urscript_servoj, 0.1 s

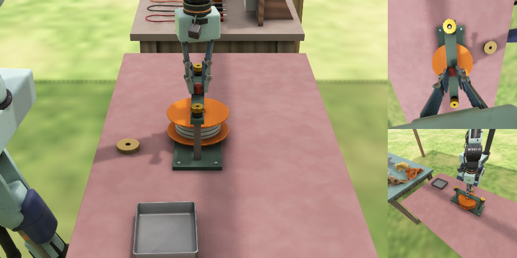R joints -30 33 0 100 1 46 103, 468 253 156, 0 1 -100, -96 -27 0, 21. Torso joints 395. Base. Camera 570 -1074 805, -7 86 -50, 100 8 -1
servoj([-0.5160, 0.5816, 0.0023, 1.7487, 0.0151, 0.8032, 1.8061])
rq_move(216)
set_torso([0.395])
set_base([0.000, 0.000, 0.0000])

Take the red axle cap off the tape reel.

servoj([-0.5169, 0.5701, 0.0015, 1.7456, 0.0151, 0.8181, 1.8068])
rq_move(254)
